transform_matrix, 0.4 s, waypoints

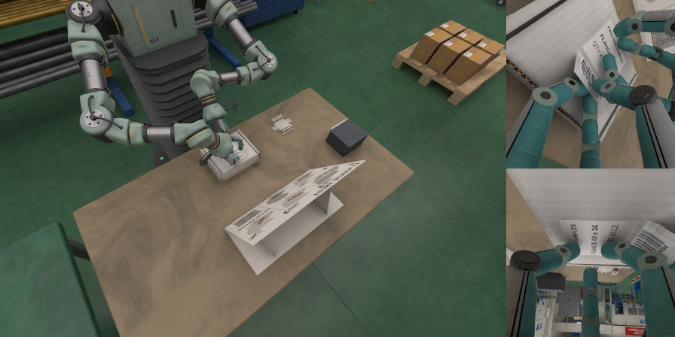R 558 3 76, 4 56 -83, -88 42 24, 28, tips 0 -22 146, 19 11 147, -19 11 146. L 481 -3 73, 74 -12 -66, 67 3 74, 4, tips 0 11 146, 7 -4 146, -8 -5 146. Base. Camera 1013 -294 846, -39 34 -85, 60 80 4
right matrix: -0.482 -0.875 0.042 0.558 -0.714 0.420 0.560 0.003 -0.508 0.240 -0.827 0.076; gripper: 0.028; thumb: 0.000 -0.022 0.146; index: 0.019 0.011 0.147; middle: -0.019 0.011 0.146
left matrix: 0.072 0.672 0.737 0.481 0.992 0.030 -0.124 -0.003 -0.105 0.740 -0.664 0.073; gripper: 0.004; thumb: 0.000 0.011 0.146; index: 0.007 -0.004 0.146; middle: -0.008 -0.005 0.146
base: 0.000 0.000 0.000

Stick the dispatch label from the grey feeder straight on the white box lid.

right matrix: -0.483 -0.875 0.040 0.558 -0.715 0.421 0.558 0.002 -0.505 0.241 -0.829 0.074; gripper: 0.030; thumb: 0.000 -0.023 0.147; index: 0.020 0.011 0.147; middle: -0.020 0.012 0.147
left matrix: 0.071 0.672 0.737 0.461 0.992 0.031 -0.123 0.000 -0.105 0.740 -0.664 0.077; thumb: 0.000 0.010 0.146; index: 0.009 -0.004 0.146
